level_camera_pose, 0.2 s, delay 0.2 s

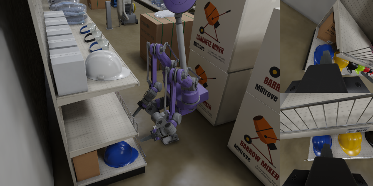R -34 1201 1453, -62 72 -31, -27 18 95, 0. L 35 1202 1165, -81 58 8, -41 -66 63, 0. Camera 1559, 1 56 83, 100 -2 0
R492800613438572469473518595000 L509800541419558508459434563000

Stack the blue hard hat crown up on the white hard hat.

R483824610441574467469517594000 L501824540421561501465453581000
